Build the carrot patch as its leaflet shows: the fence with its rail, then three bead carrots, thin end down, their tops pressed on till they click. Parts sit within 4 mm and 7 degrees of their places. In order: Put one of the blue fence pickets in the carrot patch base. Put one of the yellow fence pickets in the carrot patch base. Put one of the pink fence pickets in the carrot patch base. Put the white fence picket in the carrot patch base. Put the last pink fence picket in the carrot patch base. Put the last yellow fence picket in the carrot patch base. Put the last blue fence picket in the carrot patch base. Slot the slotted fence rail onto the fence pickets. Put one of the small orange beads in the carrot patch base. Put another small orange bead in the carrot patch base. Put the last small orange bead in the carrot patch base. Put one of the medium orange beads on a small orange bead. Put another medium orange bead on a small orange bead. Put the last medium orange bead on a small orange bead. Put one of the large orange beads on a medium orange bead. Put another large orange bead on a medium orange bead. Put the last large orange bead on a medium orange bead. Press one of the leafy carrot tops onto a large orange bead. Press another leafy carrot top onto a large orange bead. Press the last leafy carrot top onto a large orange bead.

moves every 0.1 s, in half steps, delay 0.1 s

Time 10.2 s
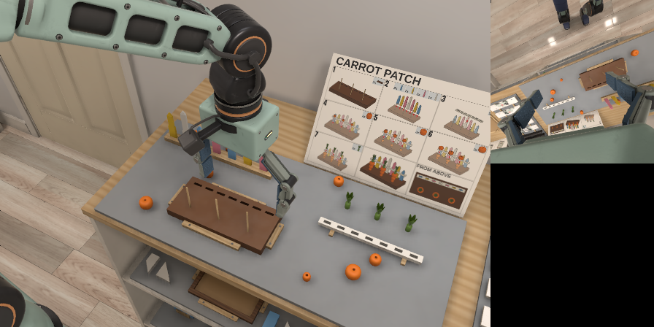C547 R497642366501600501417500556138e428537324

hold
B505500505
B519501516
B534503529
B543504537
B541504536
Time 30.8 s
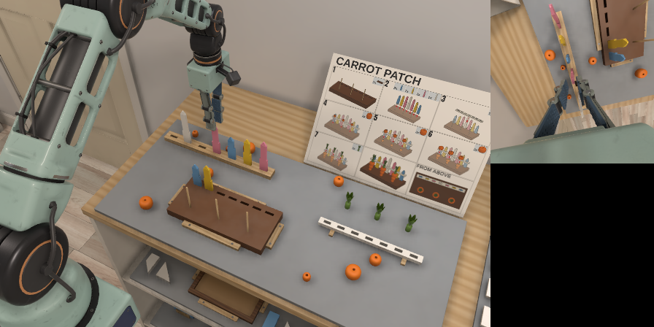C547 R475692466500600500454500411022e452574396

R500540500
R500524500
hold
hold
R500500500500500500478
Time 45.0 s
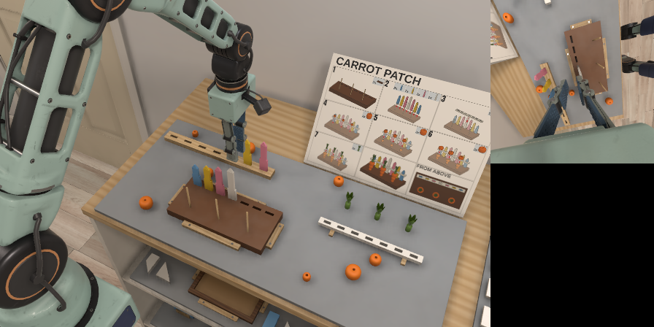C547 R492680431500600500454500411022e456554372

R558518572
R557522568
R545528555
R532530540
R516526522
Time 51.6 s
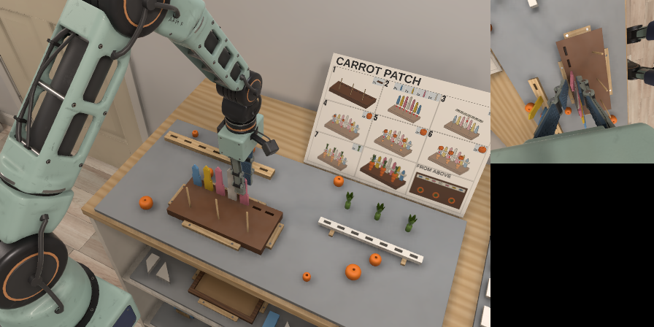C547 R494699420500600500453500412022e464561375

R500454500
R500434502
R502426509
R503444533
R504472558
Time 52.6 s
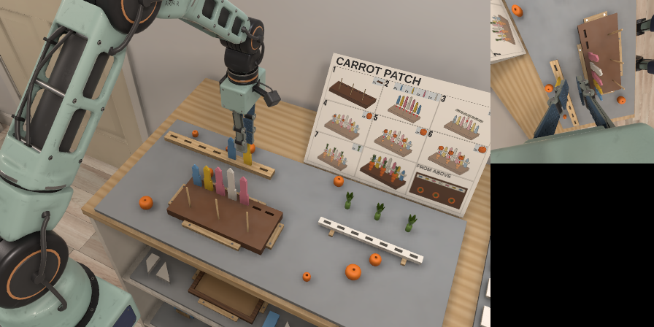C547 R496685442500600499453499411022e461563381

R504532556
R502528529
R502520509e498512510
R502510500e495502503
R498506500
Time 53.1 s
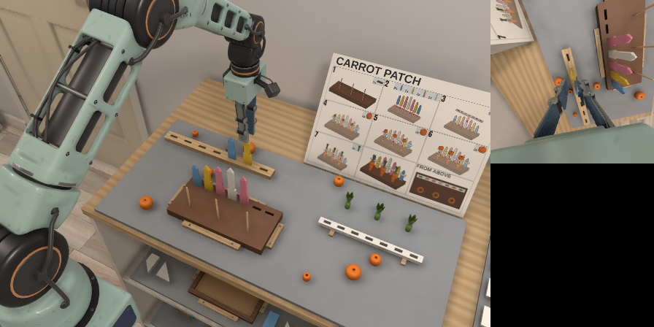C547 R496691455500600499453499412022e463574390

hold
hold
hold
R500522500
R498544500
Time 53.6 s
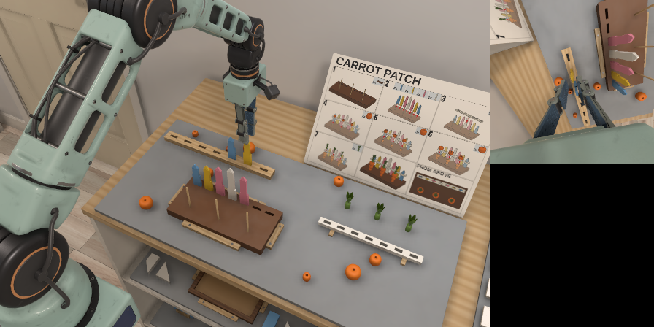C547 R496693455500600500454500411022e462574390

R498550500500498500500
R498540500
R498524500
R500508500
hold
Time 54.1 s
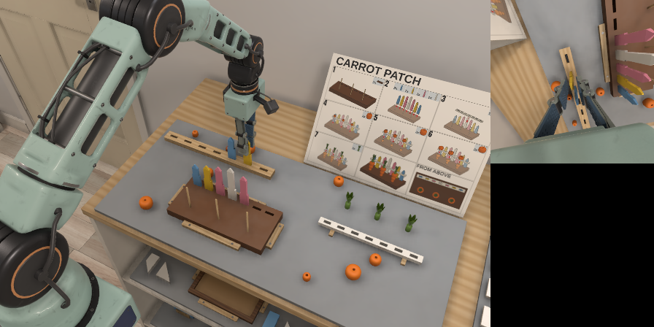C547 R495703455500600500454500411022e464580393

R500500500500500500478
hold
hold
hold
hold
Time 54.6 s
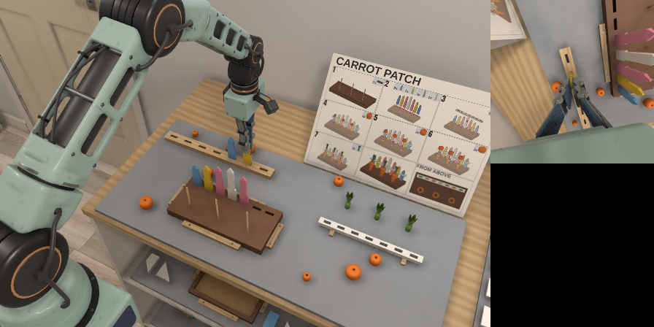C547 R495703455500600500454500411005e464580393

hold
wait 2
R500478498
R499454496
R493448484
R488456469
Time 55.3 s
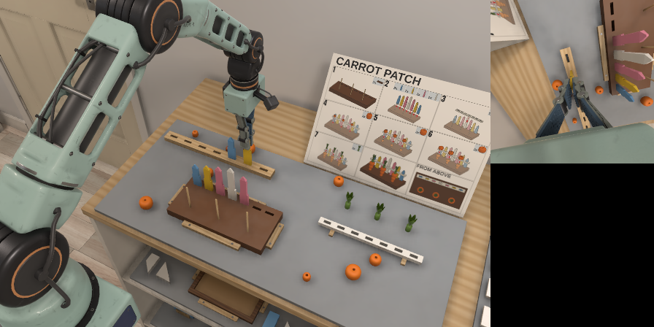C547 R496698455500600500454500411005e463577391

R499466447
R515472423
R528474410
R533472407
R532472409
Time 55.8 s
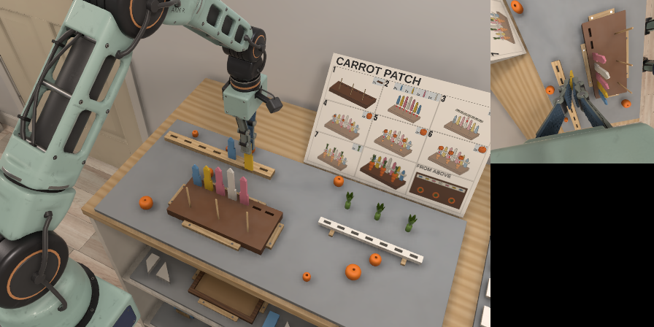C547 R498688439500600501454501411005e463563380

R526476411
R510494428
R497514450
R491540474
R494556489
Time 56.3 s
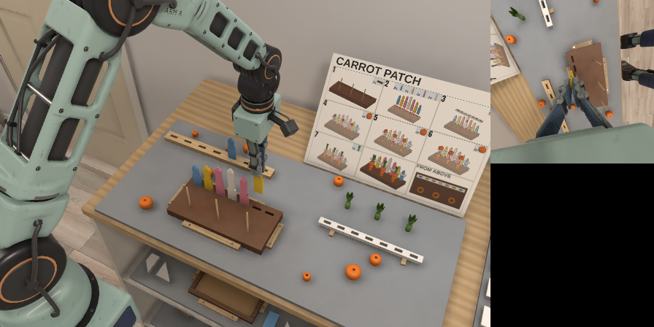C547 R503685418500600500454500411005e463555367

R498550498
R500530500
R500512500
hold
hold
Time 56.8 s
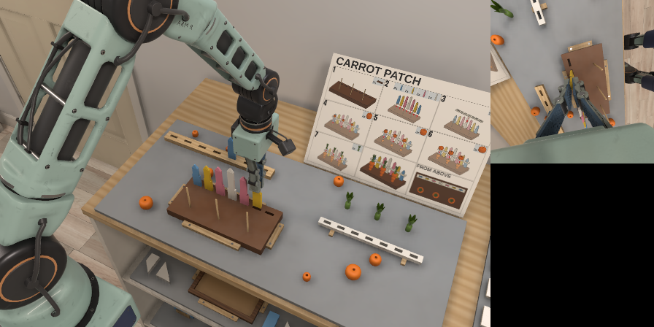C547 R502695416500600500454500411005e467560371

hold
R498500500
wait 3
R500504500
R498510500500502500500
R498514500
R498516500
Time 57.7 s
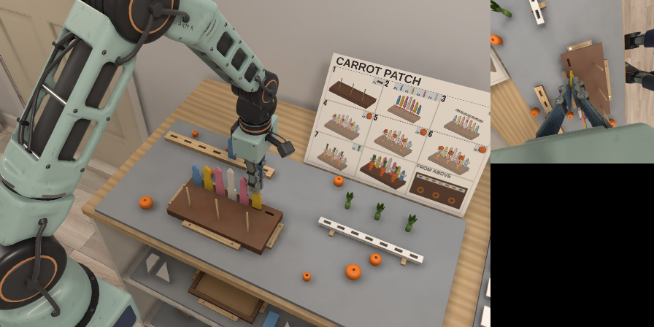C547 R502696416500600500454500411005e467560371

R500518500e502508511
R500520500e504510511
R500516500e505510507
R500514500e505508505
Re503504503
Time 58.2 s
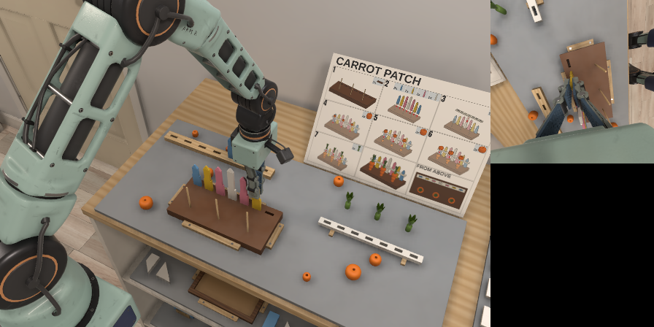C547 R502701416500600500454500411005e468562374

hold
hold
R500506500500500500516
hold
hold
hold
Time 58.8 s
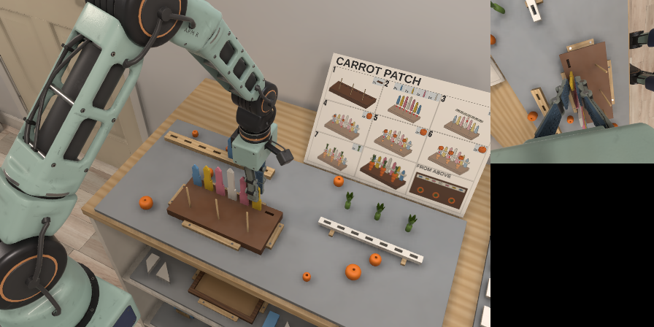C547 R502702416500600500453500411021e468563374

hold
hold
hold
hold
R500478500
R500452500
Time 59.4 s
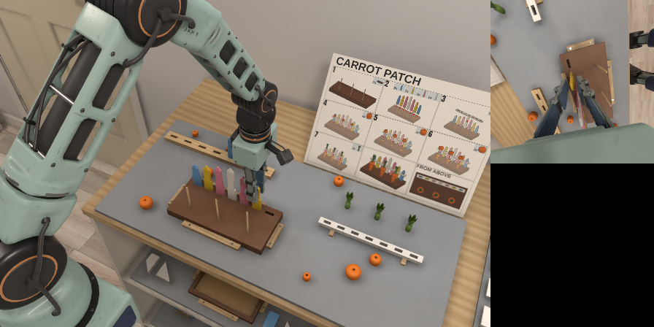C547 R502702416500600500453500411022e468563374

R500428502
R496418509
R488430538
R477456567
R471484588
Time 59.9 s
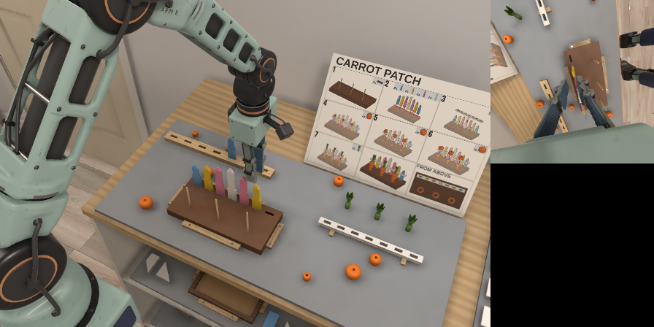C547 R500684420500600501453501411022e462555368

R469504596
R469514596
R467516595
R467520595
R470526592
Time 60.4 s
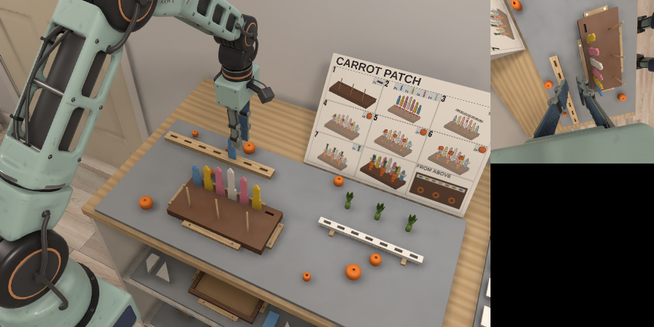C547 R491684445500600499453499411022e459563382

R476538571
R484544544e494540538
R493536521e495526521
R498522508
R500512500
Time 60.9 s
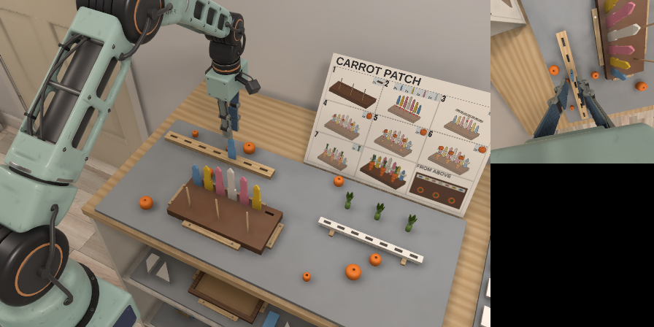C547 R486693461500600499454499411022e458575394

hold
hold
R500500500
hold
hold
R498522500
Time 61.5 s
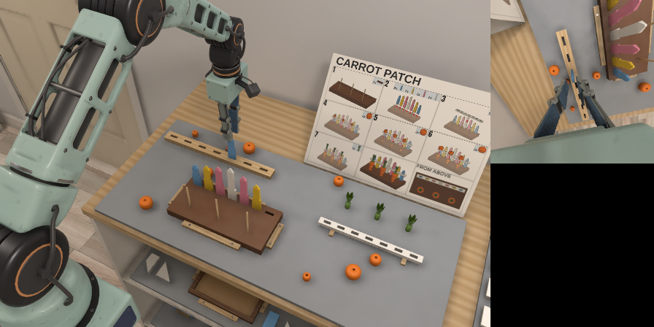C547 R486695461500600500454500411022e458576394

R498544500500498500500
R498550500
R500540502
R500524500
R500510500
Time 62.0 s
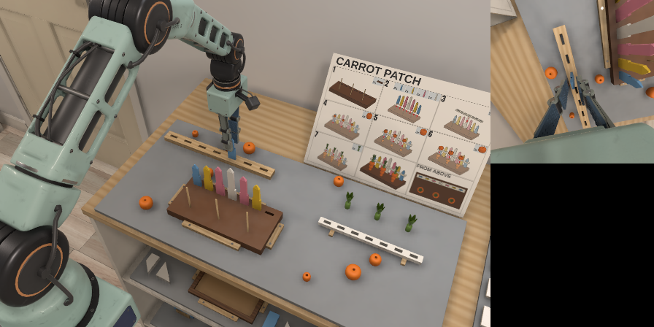C547 R485705461500600500454500411022e459581397

hold
R500500500500500500478
hold
hold
hold
hold
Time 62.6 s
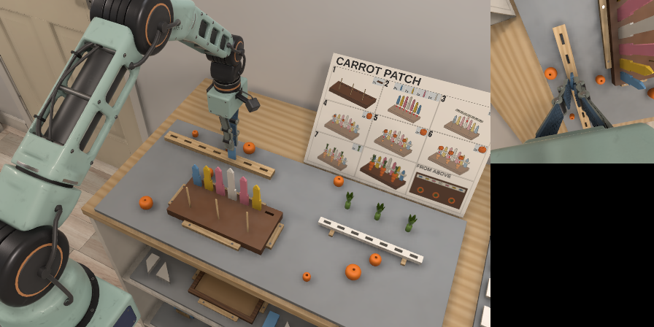C547 R485706461500600500454500411006e459582397

hold
hold
hold
R498480498
R497460493
R489460477
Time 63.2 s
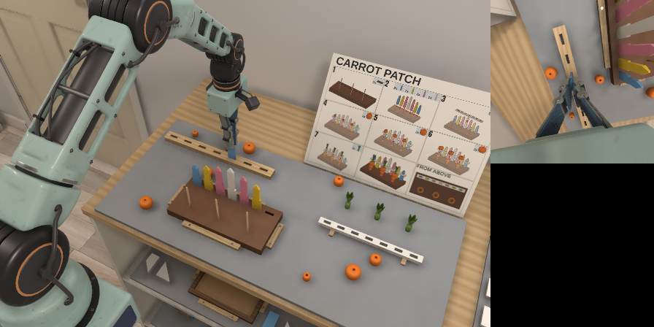C547 R485703461500600500454500411005e459581397

R483476455
R502484437
R530484427
R556484424
R570482425
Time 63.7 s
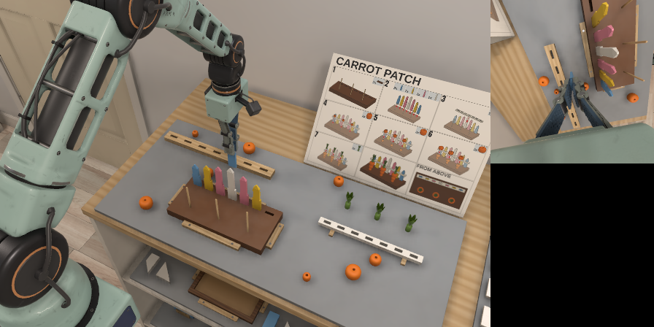C547 R488697446500600501454501411005e459569388

R575482428
R577480429
R571480428
R562482423e519482459
R537490424e508478463
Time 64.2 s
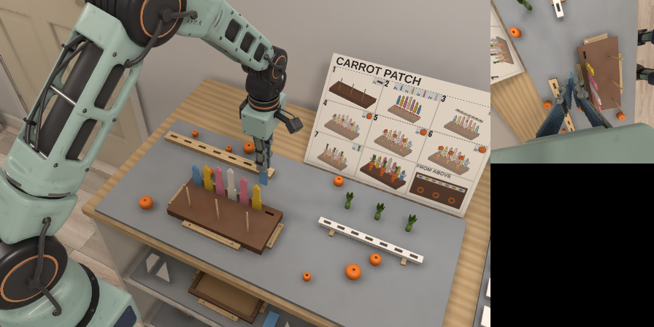C547 R508691426500600500454500411005e468563375

R511498433e501478467
R492522451e503490484
R488540471e508506502
R491542486e510514510
R497528497e508512508
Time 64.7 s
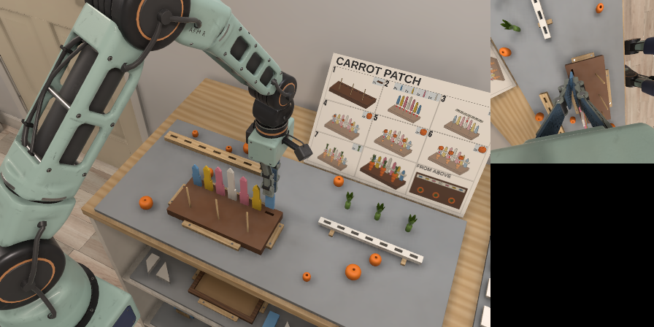C547 R510696412500600500454500411005e470560369

R500512500500502500500e505508505
R500504500e502502502
hold
hold
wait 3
R500504500
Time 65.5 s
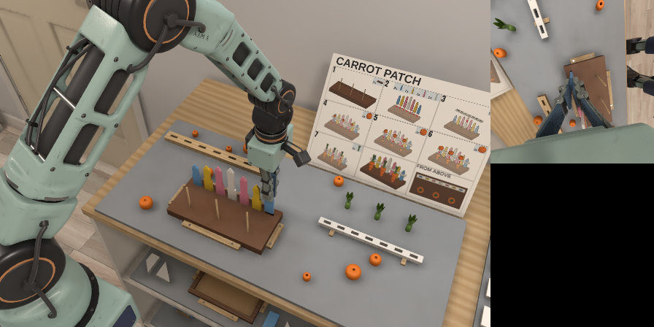C547 R509699412500600500453500411005e471562370

R502508500
R502512500500498500500
R502514500
R500518500
R500520500
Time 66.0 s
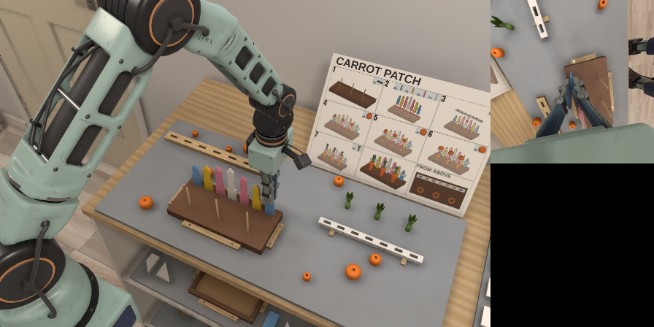C547 R510702412500600500454500411005e473564371

R500518500
R500512500
hold
R500506500
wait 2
R500506500500500500516
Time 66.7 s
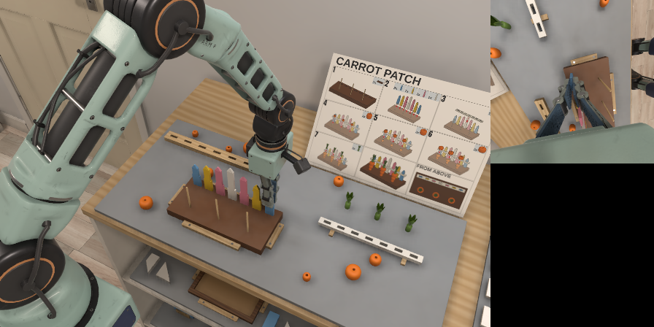C547 R510704412500600500454500411005e474566372

hold
hold
hold
hold
hold
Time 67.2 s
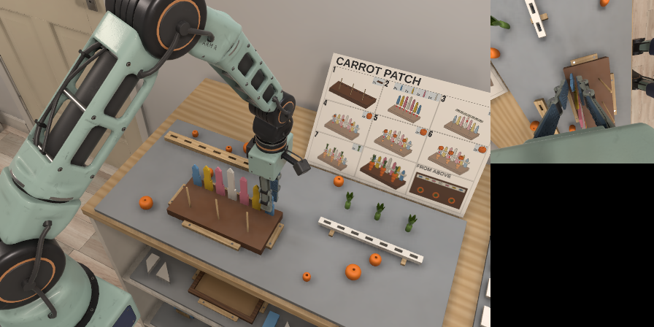C547 R510705412500600500454500411022e474566372

hold
hold
R500476500
R500452500
R500440500
R507446497
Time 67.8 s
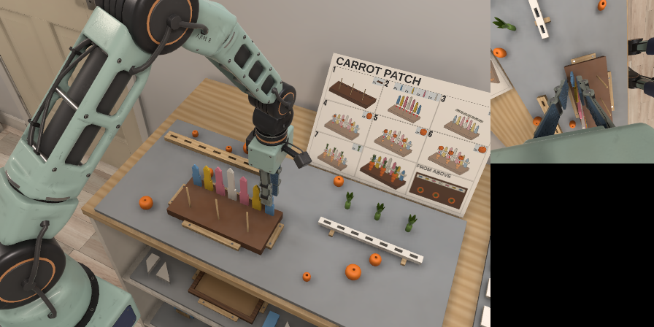C547 R510698412500600500454500411022e472563370

R531468490
R558494480500500500516
R582512471
R595520468
R599524467
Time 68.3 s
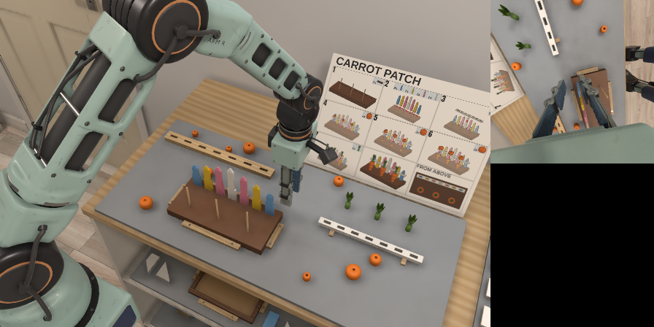C547 R524694408500600500454500411038e475562365

R601526467500502500500e554552489
R601526467e552556489
R599530467e552560487
R598534466e552566485
R593540469502500498500e550572486
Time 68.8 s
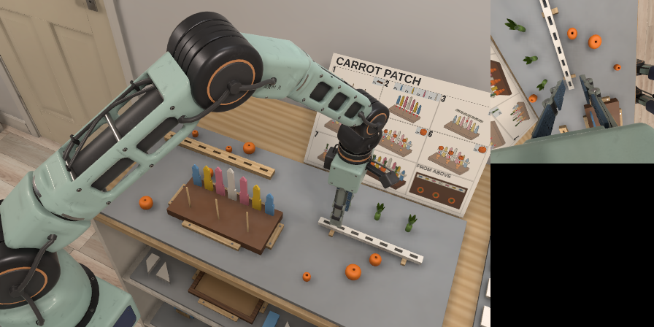C547 R551701399499600500454499411038e491577362

R575546475
R555548483500500498500
R528536492
R509522498
R500510502
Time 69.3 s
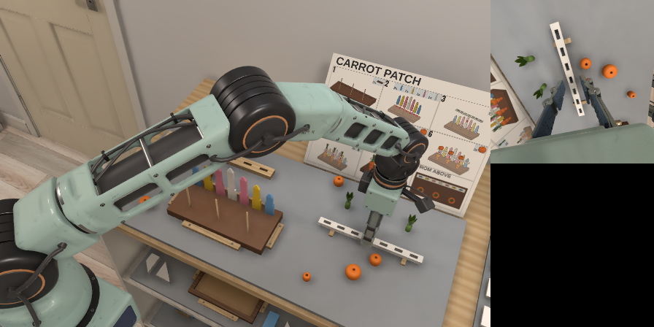C547 R566712394499600500454500411038e501595360

R498506502
hold
R500500500
hold
hold
R502514502
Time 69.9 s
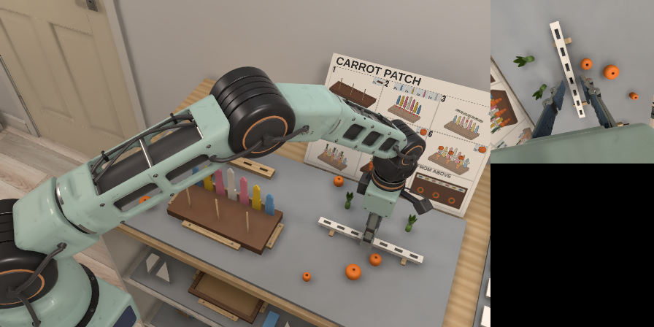C547 R566713395500600500454500411038e501596360

R503526503
R502530502
R502522502
R500514502
hold
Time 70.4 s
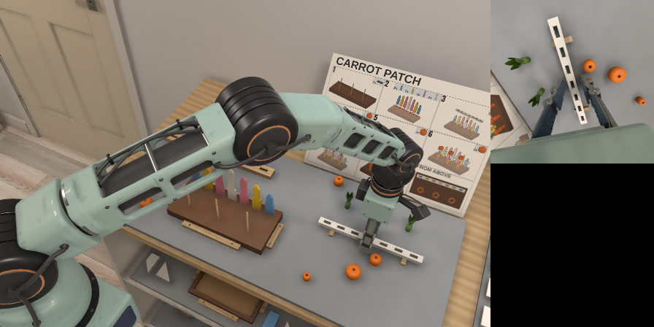C547 R567719395500600500454500411038e502600361

R500502500
R500500498500500500462
hold
hold
hold
hold
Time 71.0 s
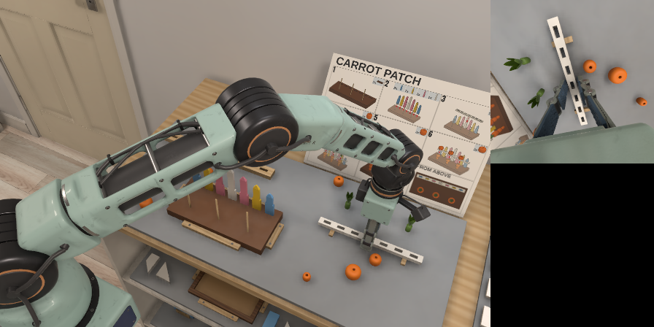C547 R567719395500600500454500411026e503600361

hold
hold
hold
R495476503
R486450507
R462428514
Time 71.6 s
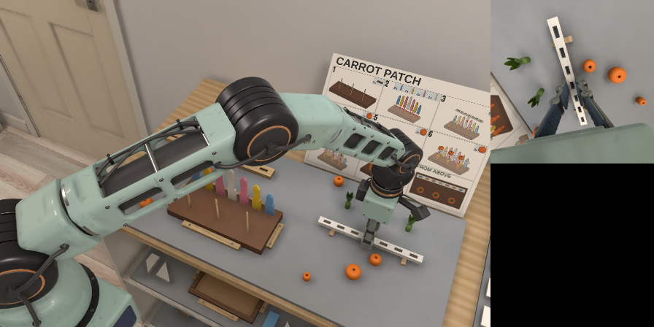C547 R566718395500600500454500411017e502599360

R438424523
R422426530
R413436534
R408448535
R404452536
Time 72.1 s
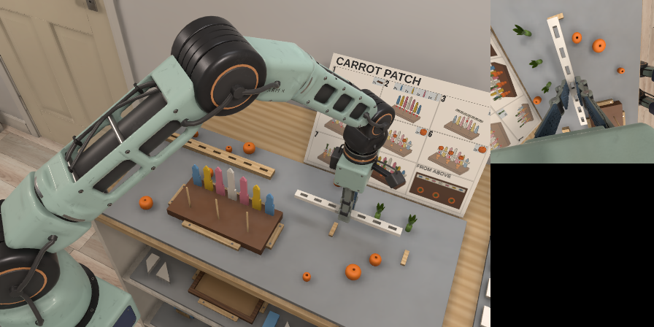C547 R549699401501600501454501411017e490577362

R402456536
R402460538
R400462537
R399462539
R399466539
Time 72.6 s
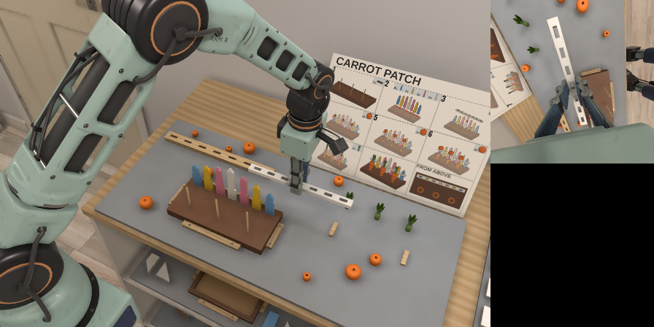C547 R525688410501600501454501411017e474561364

R399470539
R397476539e440472513
R402484538e446478515
R417506531
R442528522
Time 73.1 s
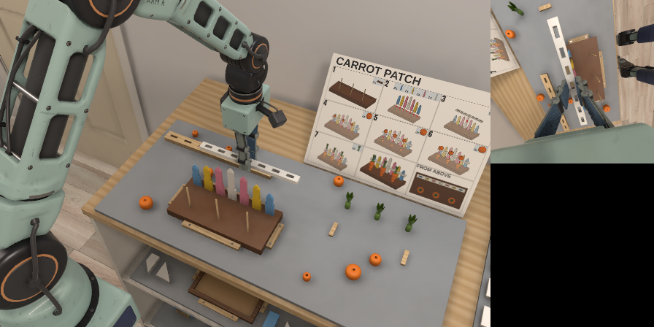C547 R495680421500600501454501411017e457552367

R471532512
R491524504
R500512500
hold
R500500500
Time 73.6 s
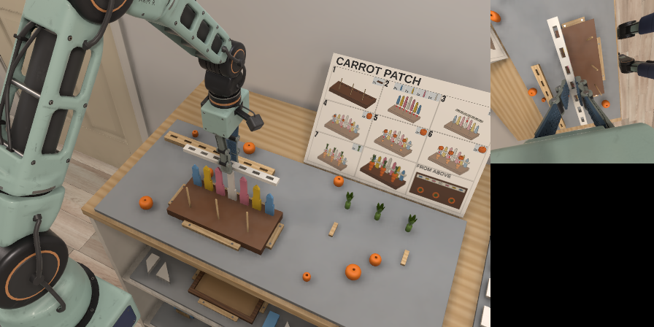C547 R487686424500600501454500411017e456553371

hold
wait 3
R500504500
R500510500
R500516500
R500520500
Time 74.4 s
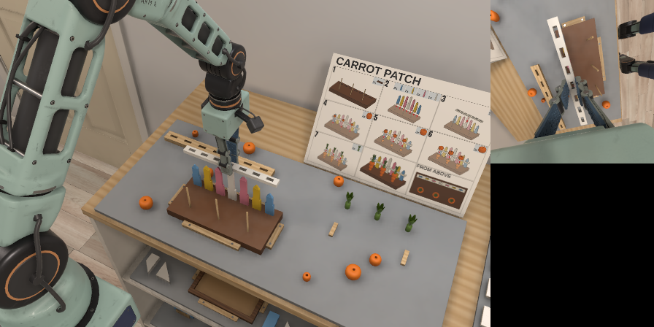C547 R487687424500600501454500411017e457554371

R500526500
R500532500
R500534500
R500534498
R500532500
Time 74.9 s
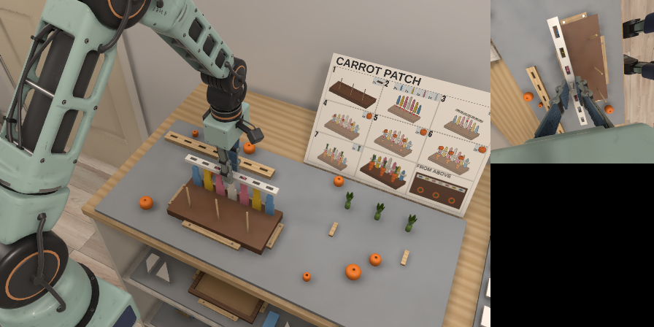C547 R487695424499600500454500411017e459557375

R500532500
R500536500
R500538500
R500530500
R500518500
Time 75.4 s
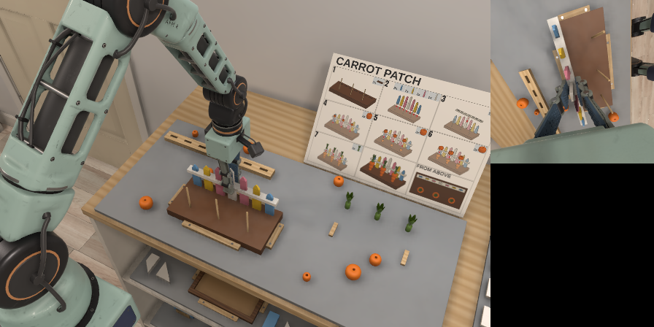C547 R487705424499600500454500411017e463563379

hold
hold
hold
R500504500500500500517
hold
hold
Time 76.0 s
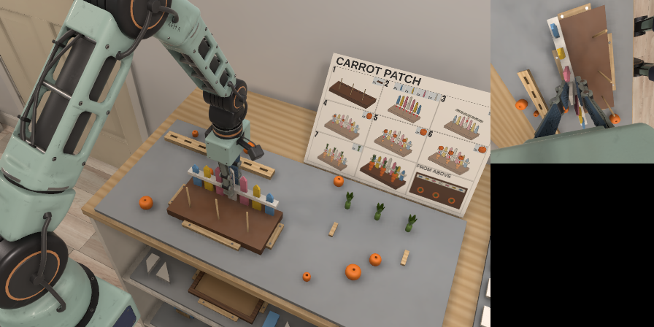C547 R487706424500600501454501411019e463564380

hold
hold
hold
R500474500
R500450500500504500500
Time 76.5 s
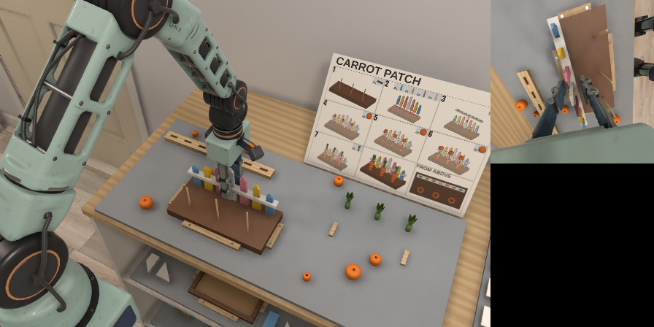C547 R487707424500600501454500411034e463564380

R500436500500518500500
R500436500500530500500
R500438502498536500500
R499444504498538502500
R501450506500538502500
